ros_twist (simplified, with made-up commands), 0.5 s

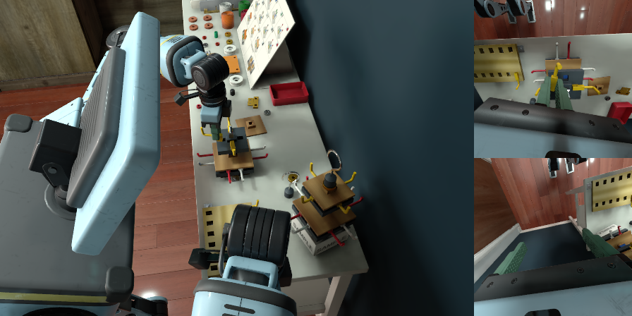R 388 -189 1182, 0 0 -100, 0 100 0, 110. L 359 357 1034, 0 -1 -100, 27 96 -1, 11. Base. Camera 342 -451 1837, 6 66 -75, 99 -13 -3

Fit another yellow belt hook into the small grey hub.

right_twist: {linear: {x: 0.000, y: 0.000, z: 0.000}, angular: {x: 0.00, y: 0.00, z: 0.00}}
right_gripper: {position: 0.110}
left_twist: {linear: {x: 0.019, y: 0.057, z: -0.036}, angular: {x: 0.01, y: 0.00, z: 0.49}}
left_gripper: {position: 0.000}
cmd_vel: {linear: {x: 0.000, y: 0.000}, angular: {z: 0.000}}
